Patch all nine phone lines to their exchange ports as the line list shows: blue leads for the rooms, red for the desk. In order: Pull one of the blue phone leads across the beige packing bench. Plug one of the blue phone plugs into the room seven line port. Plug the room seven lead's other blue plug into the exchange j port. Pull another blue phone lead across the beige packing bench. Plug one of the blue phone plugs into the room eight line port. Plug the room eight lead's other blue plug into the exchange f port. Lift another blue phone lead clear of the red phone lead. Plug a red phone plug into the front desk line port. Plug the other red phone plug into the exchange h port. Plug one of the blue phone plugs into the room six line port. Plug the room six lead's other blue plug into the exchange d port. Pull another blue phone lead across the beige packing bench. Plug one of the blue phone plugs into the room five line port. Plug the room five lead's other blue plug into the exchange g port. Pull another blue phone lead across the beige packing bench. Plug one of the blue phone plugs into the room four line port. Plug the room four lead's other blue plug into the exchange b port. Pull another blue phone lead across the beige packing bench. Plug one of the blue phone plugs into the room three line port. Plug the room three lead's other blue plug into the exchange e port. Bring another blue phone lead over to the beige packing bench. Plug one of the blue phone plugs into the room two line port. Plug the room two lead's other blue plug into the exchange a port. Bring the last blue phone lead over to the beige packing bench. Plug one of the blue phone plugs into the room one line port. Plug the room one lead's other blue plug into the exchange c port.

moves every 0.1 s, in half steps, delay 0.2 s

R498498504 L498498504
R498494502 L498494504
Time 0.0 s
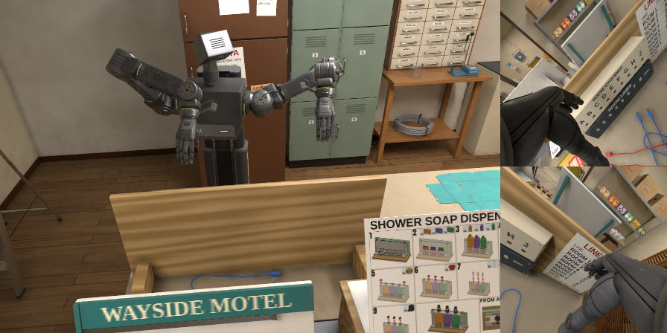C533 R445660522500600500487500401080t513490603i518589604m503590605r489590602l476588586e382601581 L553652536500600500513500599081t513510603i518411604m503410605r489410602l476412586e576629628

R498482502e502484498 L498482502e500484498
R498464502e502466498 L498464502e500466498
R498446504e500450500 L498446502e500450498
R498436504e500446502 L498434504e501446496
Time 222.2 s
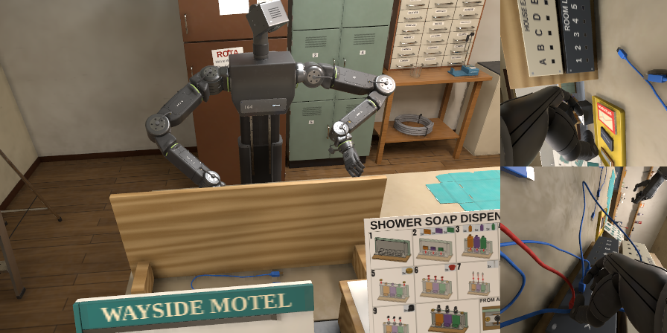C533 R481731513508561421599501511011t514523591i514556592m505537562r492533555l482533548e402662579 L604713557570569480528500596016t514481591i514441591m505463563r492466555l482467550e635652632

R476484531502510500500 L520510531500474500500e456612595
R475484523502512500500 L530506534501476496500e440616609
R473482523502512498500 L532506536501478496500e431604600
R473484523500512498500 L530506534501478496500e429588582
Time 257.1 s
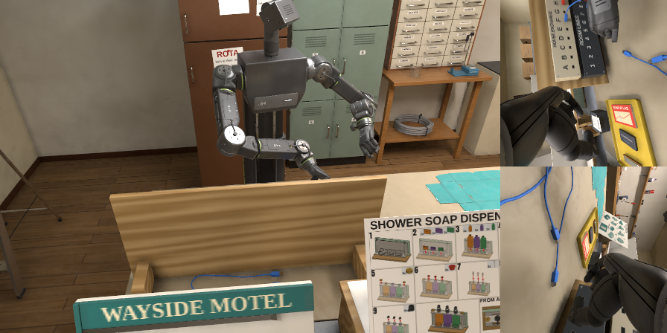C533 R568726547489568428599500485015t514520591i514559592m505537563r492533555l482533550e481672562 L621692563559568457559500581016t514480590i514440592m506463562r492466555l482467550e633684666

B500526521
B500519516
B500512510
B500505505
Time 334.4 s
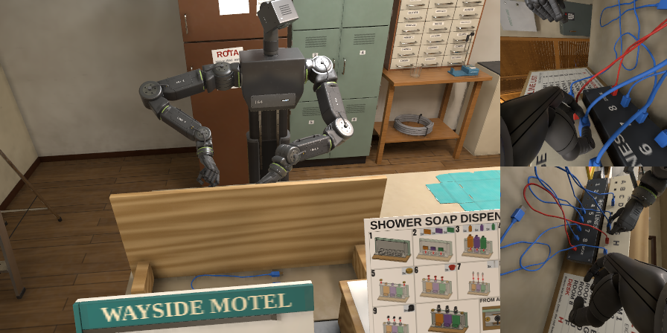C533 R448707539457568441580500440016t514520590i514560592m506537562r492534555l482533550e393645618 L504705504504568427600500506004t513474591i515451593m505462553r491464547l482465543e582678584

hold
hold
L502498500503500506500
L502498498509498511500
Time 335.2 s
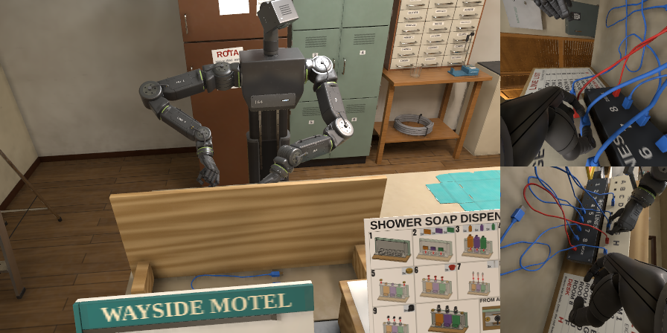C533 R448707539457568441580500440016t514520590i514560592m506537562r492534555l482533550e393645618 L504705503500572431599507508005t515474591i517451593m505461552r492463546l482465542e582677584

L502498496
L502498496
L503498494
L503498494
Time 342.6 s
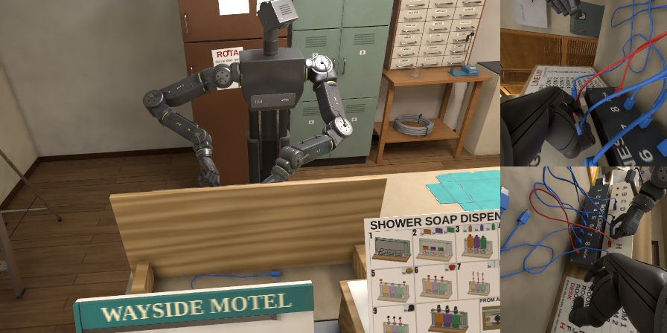C533 R449711539463571441586502449016t514520590i514560592m506537562r492534555l482533550e394657626 L504705502499573432599509508003t515473590i515450591m505463559r491466551l482466547e581677584

R495558495525444497500 L528460568500494498500i499498500m500500502r500500502l500500501
R495556493525446497500 L556474586500488498500i500501500
R495556489525446497500 L585494595501482496500t500504500i500497500l500500501
R500558488525444497500 L607504596499478496500m500500501l500500501
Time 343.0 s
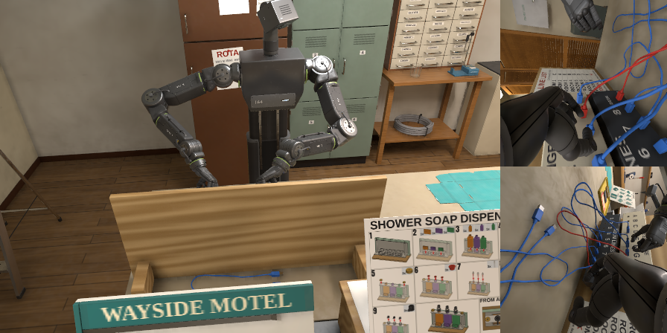C533 R448722537482580443598507480016t514520590i514560592m506537562r492534555l482533550e395654621 L508700511501573432599509511010t514476591i514444591m505463562r491466555l482467548e589680587

R503558488525442495500 L618510589499476496500
R503558488525440495500 L625512582499474496500
R503558490523442495500 L630512575499472496500
R501558490523444497500 L635512567499472494500
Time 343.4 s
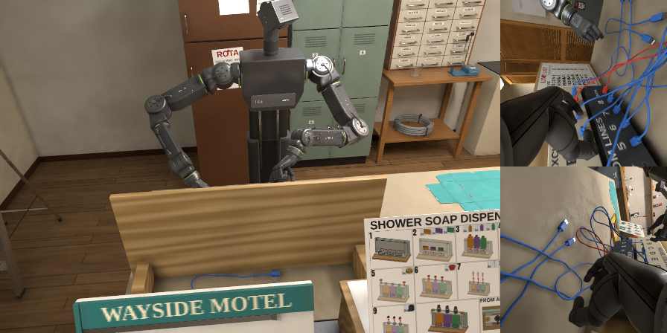C533 R448733535501588453599507514016t514520590i514560592m506537562r492534555l482533550e400662613 L527701527512572432597507525016t514480590i514441592m505463562r491466555l482467549e606686601

R503550492520452499500 L637512564501472494500
R503538494516464500500 L639514562501472494500
R502522498510478501500 L640514560499470494500
R500510500 L640514558499470494500
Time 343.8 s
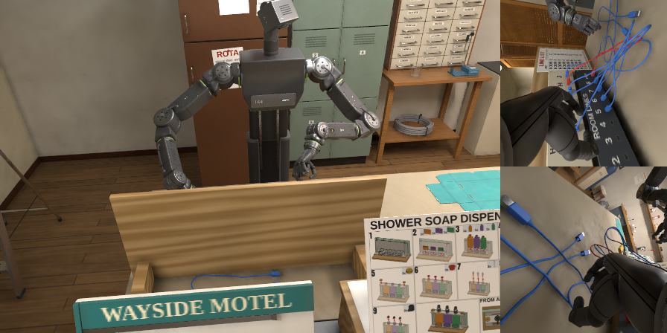C533 R449743534515593467590500543016t514520590i514560592m506537562r492534555l482533550e410671602 L551703538525572435592505540016t514480590i514441592m505463562r491466555l482467549e622684617

R500502502502496502500 L641512552499470494500
L642512544499470494500
L643512532499472494500
L639512518499472494500
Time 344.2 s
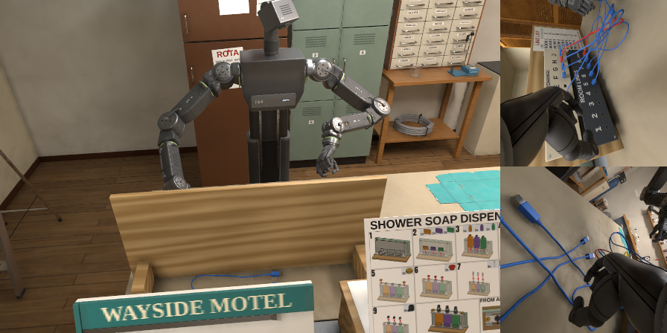C533 R449744534516594470588500548016t514520590i514560592m506537562r492534555l482533550e413672600 L575705547538570440583503555016t514480590i514441592m505463562r491466555l482467549e636675634

L622510507499476494500
L593508502501480494500
L561504500501488496500
hold
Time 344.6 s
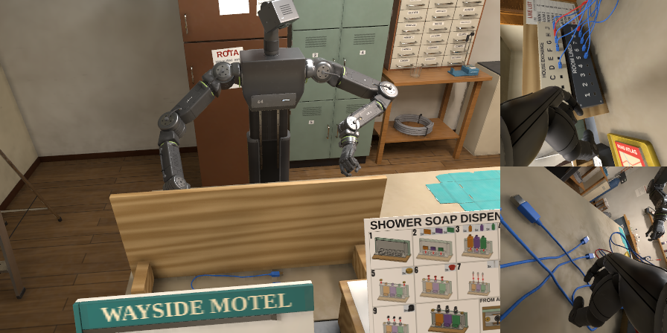C533 R449744534516594470588500548016t514520590i514560592m506537562r492534555l482533550e413672600 L597707550548569445574501567016t514480590i514441592m505463562r491466555l482467549e643662642

hold
hold
hold
R500506502t500502500i500497500
R499514504t500505500i500495500
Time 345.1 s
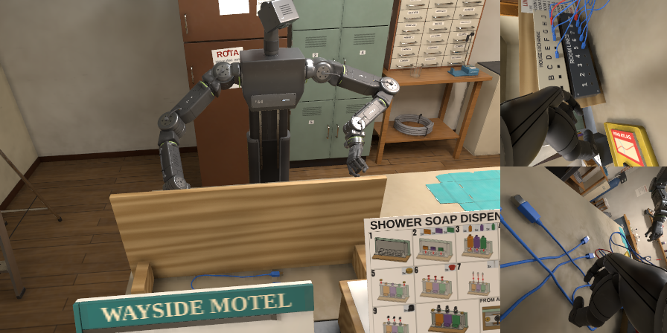C533 R449744534516594470588500548016t514520590i514560592m506537562r492534555l482533550e413672600 L601707549550568447573500569016t514480590i514441592m505463562r491466555l482467549e644660643

R499528504i500495500
R498540504500500498500i500496500
R499542504
R499538504t500501500
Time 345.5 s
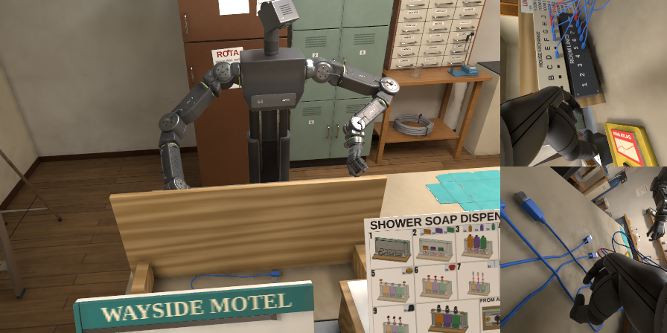C533 R449748534516594470588500548009t514524590i514555592m506537562r492534555l482533550e415674599 L601707549550568447573500569016t514480590i514441592m505463562r491466555l482467549e644660643

R499526504t500498500i500498499
R500516502t500504498i501493497m500500498r500500499l500500499
R500508502t500501500i500499500m499500500r499500500l501500500
Rt501504498i501496498m500500499r500500499l500500499
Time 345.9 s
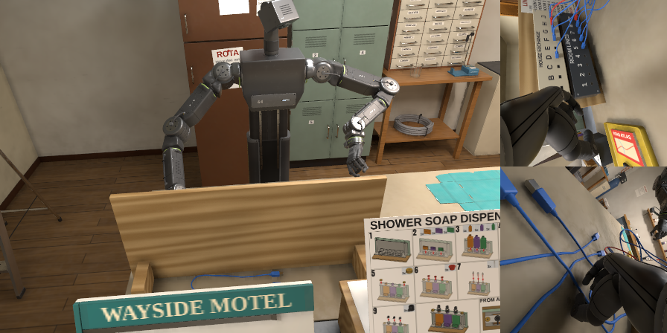C533 R449754534517594470588499548007t514525590i515552591m506537562r492534555l482533550e418677598 L601707549550568447573500569016t514480590i514441592m505463562r491466555l482467549e644660643

Rt500499501i499503501m500500501r500500501l500500501
Ri499504502
hold
Ri499504502
hold
Rt500503500i500499501
R500502502t500505501i500496501
hold
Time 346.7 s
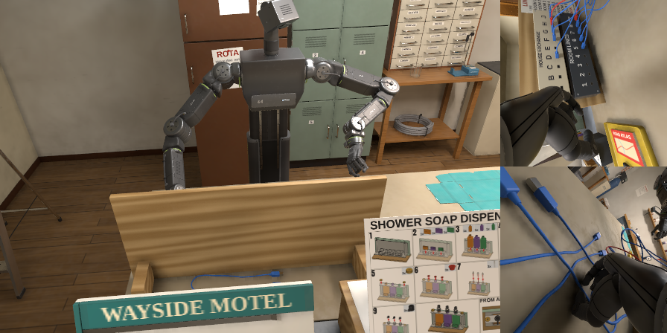C533 R448754534517594470588499548005t514526590i515552591m505537562r492534556l482533550e418677598 L601708549550568447573500569016t514480590i514441592m505463562r491466555l482467549e644660643

Rt500504500i500496500
Ri500495500
Rt500502500
Rt500503500i500496501
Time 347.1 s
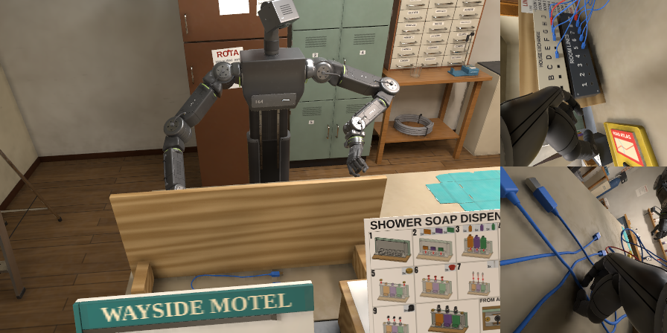C533 R449754534517594470588499548000t514531590i515548591m505537562r492534556l482533550e418677598 L601708549550568447573500569016t514480590i514441592m505463562r491466555l482467549e644660643

Ri500496500
Rt500504500 L500500502
Rt501505500i501495500
Rt500501500i500499500
Rt502509495i502491495m500500499r500500498l500500499
Rt503517488i504484488m500500497l501500498
Rt504522483i505479483r500500497
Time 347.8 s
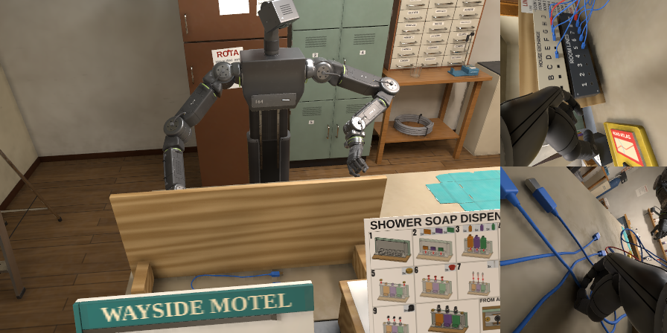C533 R449754534517594470588499548000t514533592i516546592m505537562r492534556l482533550e418677598 L601708550550568447573500569016t514480590i514441592m505463562r491466555l482467549e644660643

R500502502i505480484m500500497l501500498
Rm500500497r500500498l501500498
Rr500500498
Rm500500497r500500498l500500498
Rr500500498l500500498 L500498502
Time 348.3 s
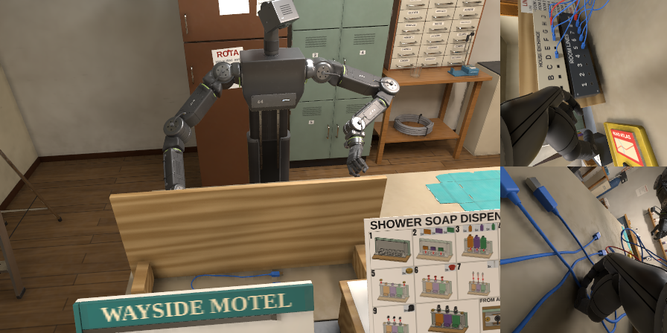C533 R449754534517594470588499548000t514534591i516545591m506537557r492533552l483533547e418677598 L601708549550568447573500569016t514480590i514441592m505463562r491466555l482467549e644660643

Rm500500497r500500498
R500498502r500500498l500500498
R500490502r500500498
R499478504m500501499r500501498l500501498
R497454510500504500500t503520485i504482486m500501499
R494434519500508498500t502516489i503485490m500501498r500501499
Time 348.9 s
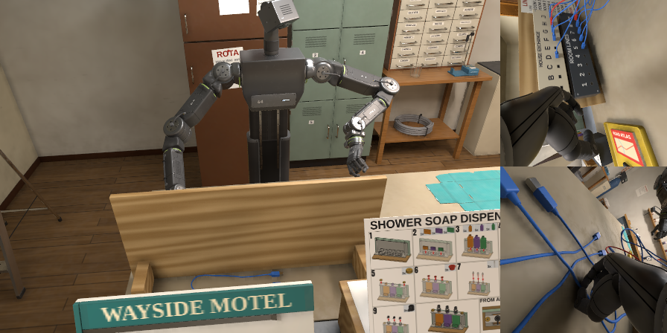C533 R449753534517594470588499548000t514534591i516545591m506537554r492533549l482533544e417676598 L601708549550568447573500569016t514480590i514441592m505463562r491466555l482467549e644660643

R483416536503516492500t502512493i502489494r500501499l500501499
R475410555505522489500t502514491i503487492
R469406569508528485500t502516489i503485489
R466404574508532485500t503518487i504483487r499501499l500501500
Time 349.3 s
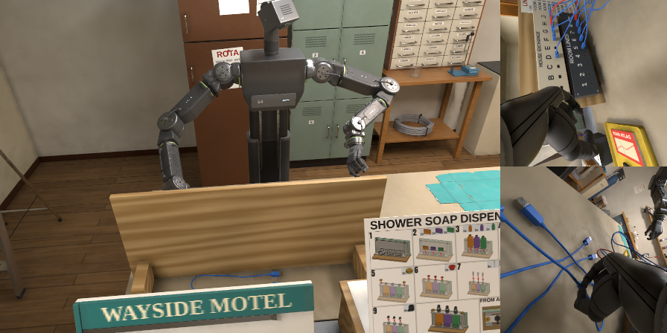C533 R447742538516594470591498542000t515534591i516545592m506538552r492535548l482534543e407669607 L601708549550568447573500569016t514480590i514441592m505463562r491466555l482467549e644660643

R471400573508534483500t504520485i505482486m500500501
R475394569510536483500t504522483i505480484r499501500
R482386560510536483500r500501500
R488380549510536483500
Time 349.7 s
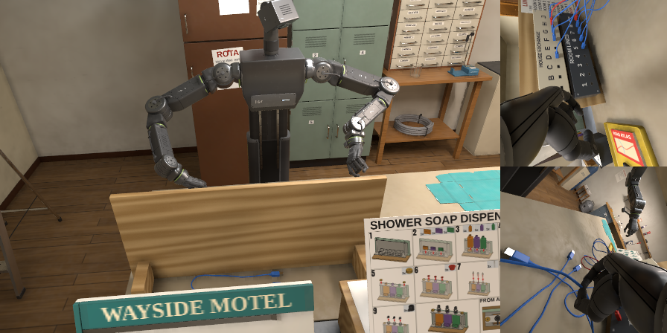C533 R441725550518594470597489524000t514534591i516545592m506538552r491535547l482535543e394654622 L601707549550568447573500569016t514480590i514441592m505463562r491466555l482467549e644660643

R497374538510536481500
R502370529510536481500
R510366519508536483500e499400554
R512366516508536483500e505416559
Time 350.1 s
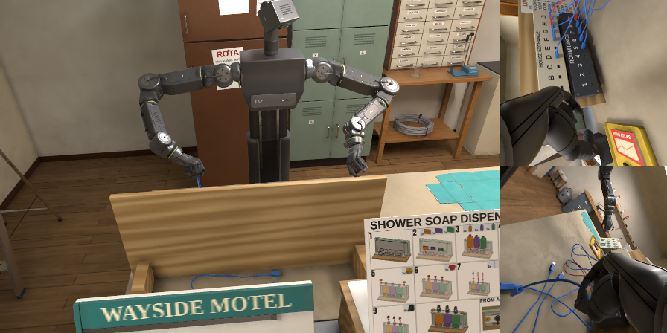C533 R440705558521594471598479501000t514534591i516544592m506538553r492536547l482535543e390633632 L601708549550568447573500569016t514480590i514441592m505463562r491466555l482467549e644660643

R515364512508534483500e506438565
R515364512508534483500e508458567
R515364512508534483500e510470566
R515364510508536483500e510482562
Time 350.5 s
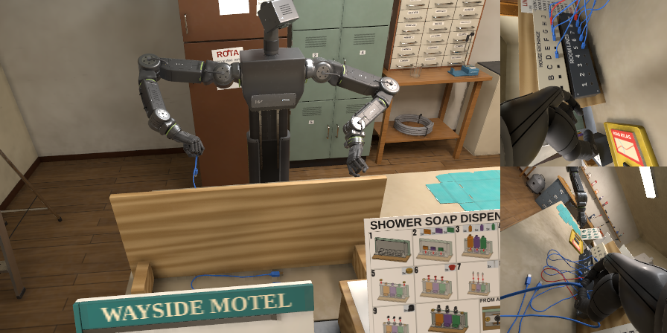C533 R442681561523593471593471480000t514534591i516544592m506538553r492536547l482535543e391620643 L601707549550568447573500569016t514480590i514441592m505463562r491466555l482467549e644660643

R515364510508536483500e509494558
R515364510508536483500e508502549
R515364512508534483500e507500541
R515364512506534483500
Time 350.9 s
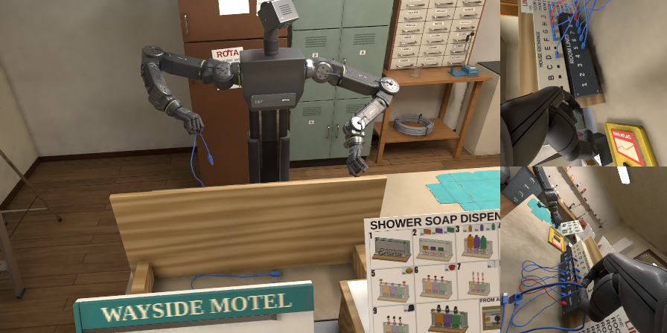C533 R444658562525592471584465459000t514534591i516544592m506538553r492536547l482535543e392617654 L601708549550568447573500569016t514480590i514441592m505463562r491466555l482467549e644660643

R515366510506534485500e509484525
R515376510506532485500e510480517
R513400508505526489500e507484509
R509428507503518490500e507482507
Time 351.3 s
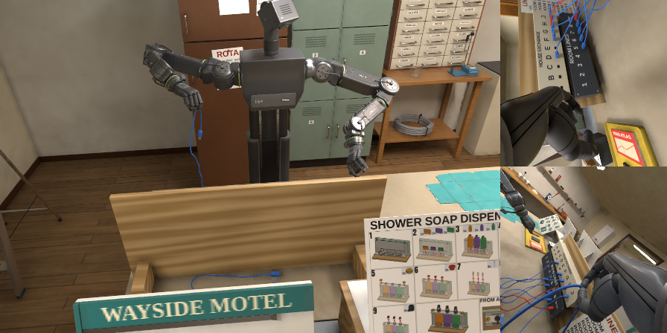C533 R447635564527592470571460441000t514534591i516544591m506538553r492536547l482535543e394615658 L601708549550568447573500569016t514480590i514441592m505463562r491466555l482467549e644660643

R503460504501510494500e504490502
R500480502t504518487i504484488
Rt503514491i503488492m500500499r500501499l500500499
R500498502t502511493i502490494
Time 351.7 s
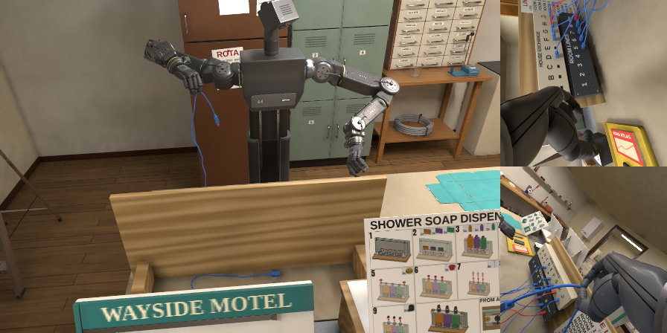C533 R448624565528591469562459433000t514534591i516544591m506538553r492536547l482535543e395612659 L601707549550568447573500569016t514480590i514441592m505463562r491466555l482467549e644660643

hold
hold
Rm500500501r500499500l500500501
hold
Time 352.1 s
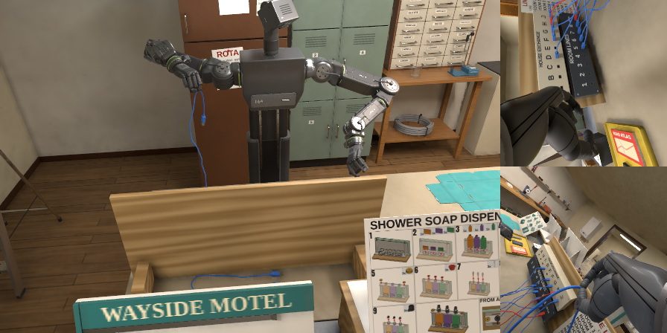C533 R448624565528591469562458433000t514533591i516544592m506538552r492537546l481535542e395612659 L601708549550568447573500569016t514480590i514441592m505463562r491466555l482467549e644660643

R500498502
hold
hold
Rl501500500
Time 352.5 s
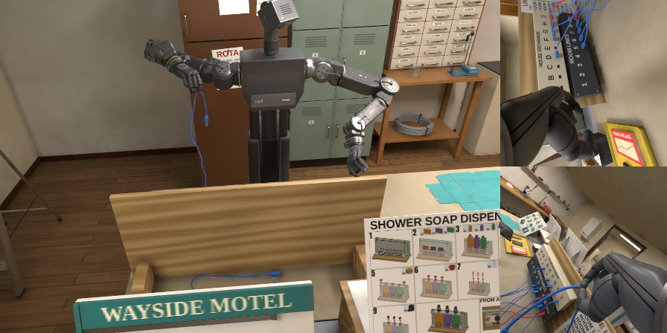C533 R448624565528591469562458434000t514533591i516544592m506538553r492536546l481535543e395612659 L601708549550568447573500569016t514480590i514441592m505463562r491466555l482467549e644660643

hold
hold
hold
hold
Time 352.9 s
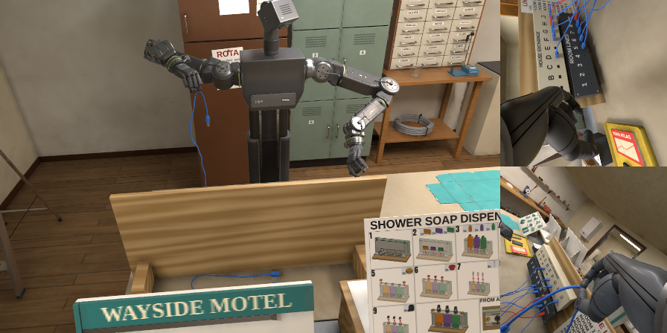C533 R448624565528591469562458434000t514533591i516544592m506538553r492536546l482535543e395612659 L601708549550568447573500569016t514480590i514441592m505463562r491466555l482467549e644660643

hold
hold
hold
hold
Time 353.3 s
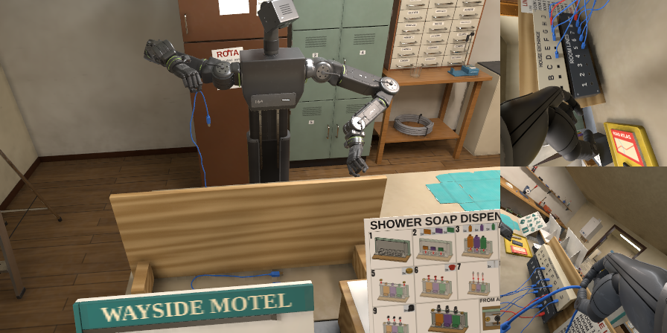C533 R448624565529591469562458434000t514533591i516544592m506538553r492536546l482535543e395612659 L601708549550568447573500569016t514480590i514441592m505463562r491466555l482467549e644660643

hold
hold
hold
hold
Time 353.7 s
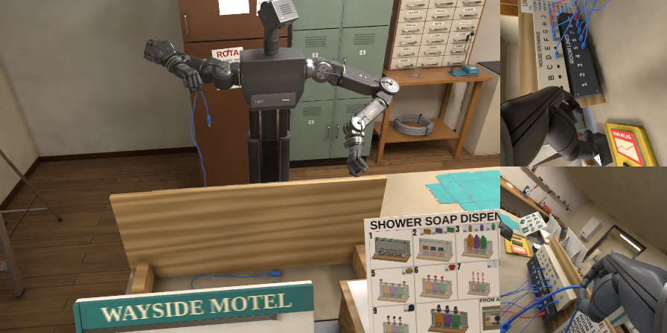C533 R448624565528591469562458434000t514533591i516544592m506538553r492536546l482535543e395612659 L601708549550568447573500569016t514480590i514441592m505463562r491466555l482467549e644660643

hold
hold
hold
hold
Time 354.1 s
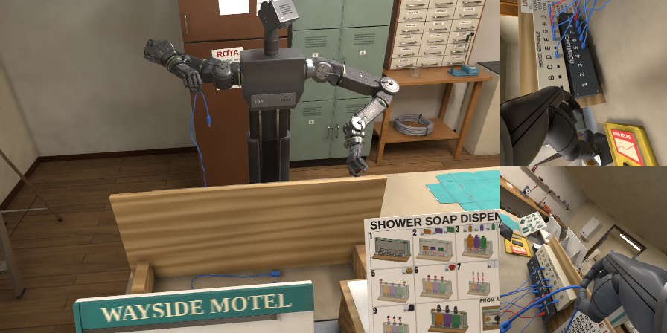C533 R448624565528591469562458434000t514533591i516544592m506538553r492536546l482535543e395612659 L601708549550568447573500569016t514480590i514441592m505463562r491466555l482467549e644660643

hold
hold
hold
hold
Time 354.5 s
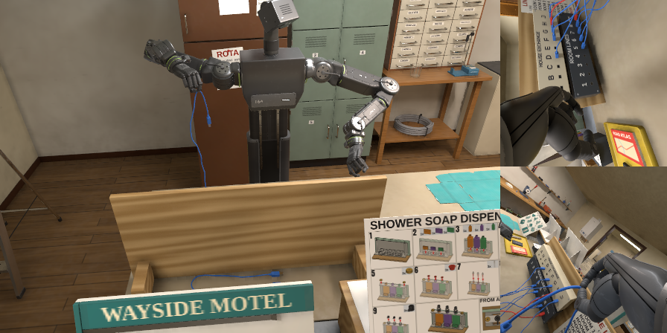C533 R448624565528591469562458434000t514533591i516544592m506538553r492536546l482535543e395612659 L601708549550568447573500569016t514480590i514441592m505463562r491466555l482467549e644660643

hold
hold
hold
hold
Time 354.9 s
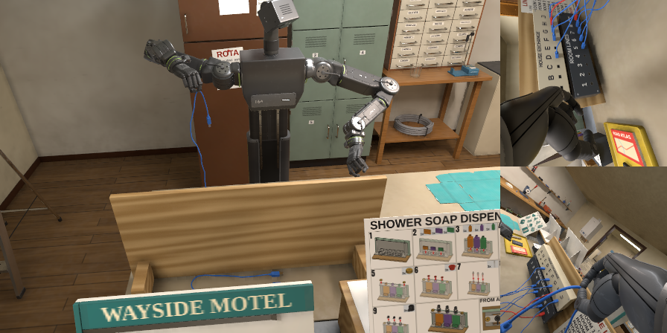C533 R448624565528591469562458434000t514533591i516544592m506538553r492536546l482535543e395612659 L601708549550568447573500569016t514480590i514441592m505463562r491466555l482467549e644660643

hold
hold
hold
hold
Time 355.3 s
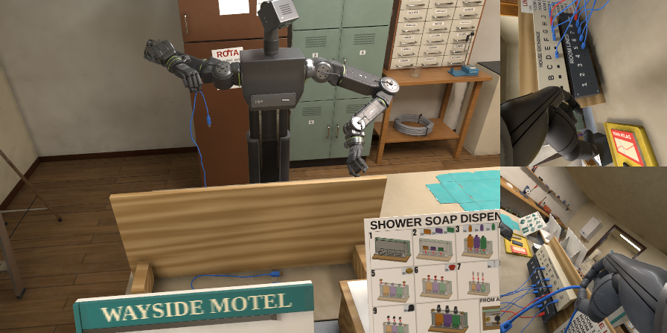C533 R448624565528591469562458434000t514533591i516544592m506538553r492536546l482535543e395612659 L601708549550568447573500569016t514480590i514441592m505463562r491466555l482467549e644660643

hold
hold
hold
hold
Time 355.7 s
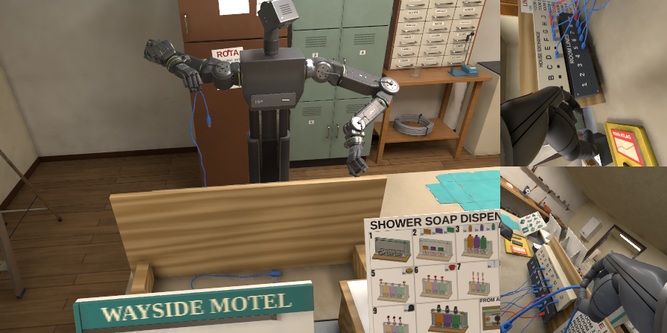C533 R448624565528591469562458434000t514533591i516544592m506538553r492536546l482535543e395612659 L601708549550568447573500569016t514480590i514441592m505463562r491466555l482467549e644660643

hold
B499503500
B496510500
B493518500
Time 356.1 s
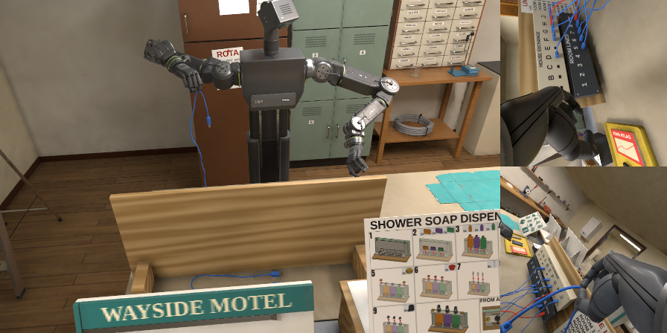C533 R448624565529591469562458434000t514533591i516544592m506538553r492536546l482535543e395612659 L601708549550568447573500569016t514480590i514441592m505463562r491466555l482467549e644660643

B490525500
B488532500
B485539499
B482545499
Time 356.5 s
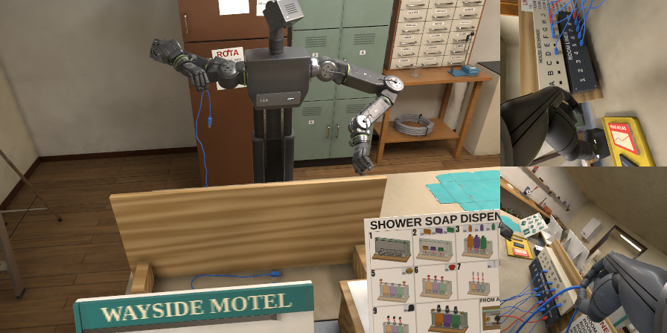C533 R458624569529591469562458434000t514533591i516544592m506538553r492536546l482535543e405612664 L611707554550568447573500569016t514480590i514441592m505463562r491466555l482467549e654660648

B480550499
B479555500
B477559500
B475562500
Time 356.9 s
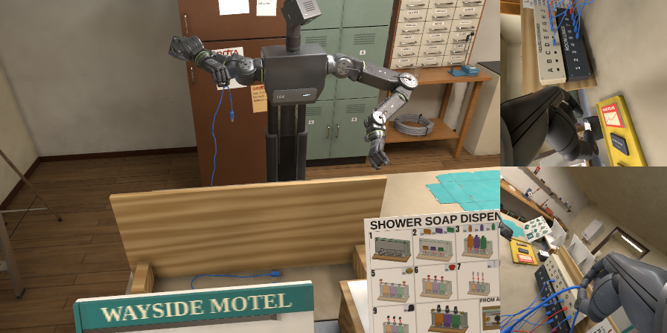C533 R478624579529591469562458433000t514533591i516544592m506538553r492536546l482535543e426612674 L631707563550568447573500568016t514480590i514441592m505463562r491466555l482467549e675660657

B475565499
B474567499
B474567499
B474567500
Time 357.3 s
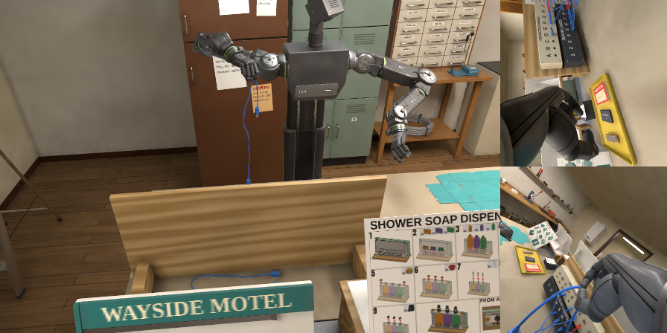C533 R505624591528591469561458433000t514533591i516544592m506538553r492536546l482535543e453612686 L658707576550568447573500568016t514480590i514441592m505463562r491466555l482467549e702660669

B474566500
B474564499
B476561499
B478558499
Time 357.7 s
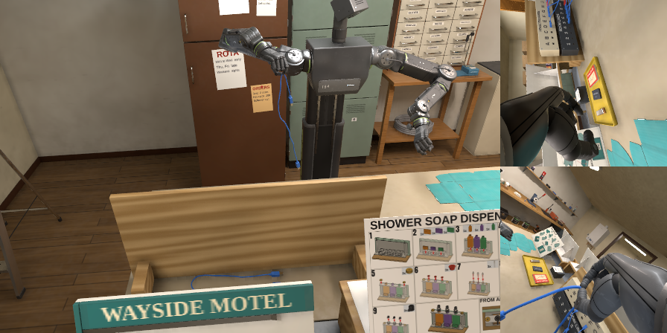C533 R533623604528591469561458433000t514533591i516544592m506538553r492536546l482535543e480612699 L686708588550568447573500568016t514480590i514441592m505463562r491466555l482467549e729660681

B479554500
B481549500
B483543500
B486536499
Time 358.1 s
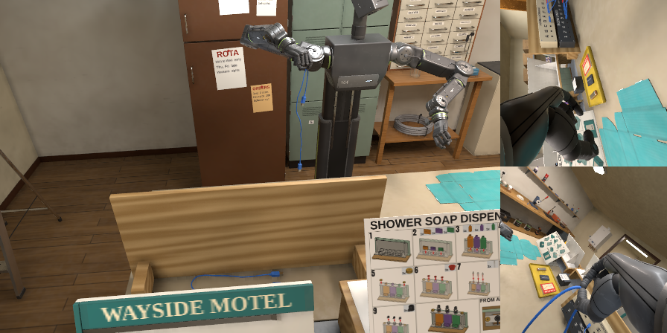C533 R556623615528591469561458433000t514533591i516544592m506538553r492536546l482535543e503612710 L709708599550568447573500568016t514480590i514441592m505463562r491466555l482467549e752660692

B489529499
B491522500
B494515500
B497507500
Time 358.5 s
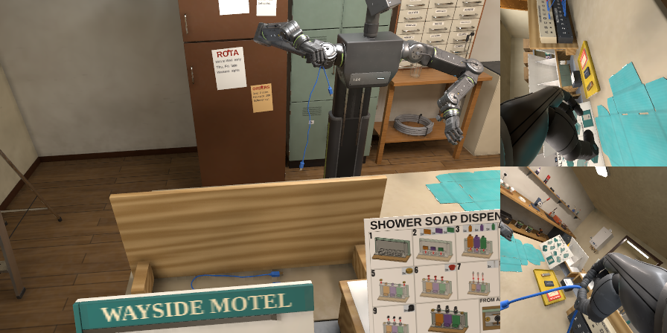C533 R569623621528591469561458433000t514533591i516544592m506538553r492536546l482535543e516612716 L721708604550568446573500568016t514480590i514441592m505463562r491466555l482467549e765660697

hold
hold
hold
hold
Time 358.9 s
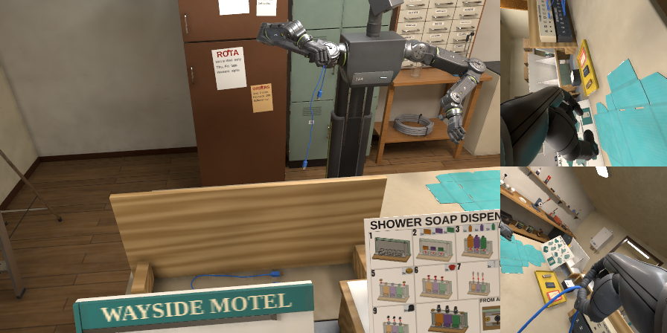C533 R570624621528591469561458433000t514533591i516544592m506538553r492536546l482535543e518612716 L723708605550568446573500568016t514480590i514441592m505463562r491466555l482467549e766660698

hold
hold
hold
hold
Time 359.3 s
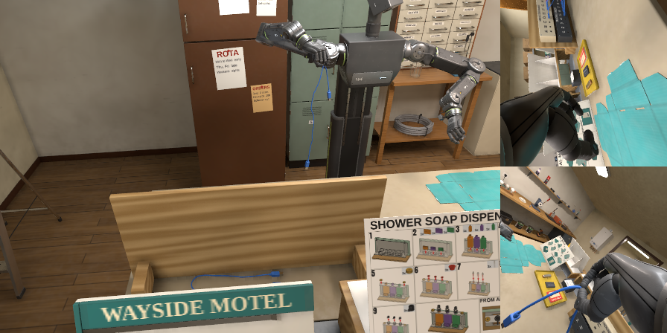C533 R570623621528591469561458433000t514533591i516544592m506538553r492536546l482535543e517612716 L723708605550568446573500568016t514480590i514441592m505463562r491466555l482467549e766660698

hold
hold
hold
hold
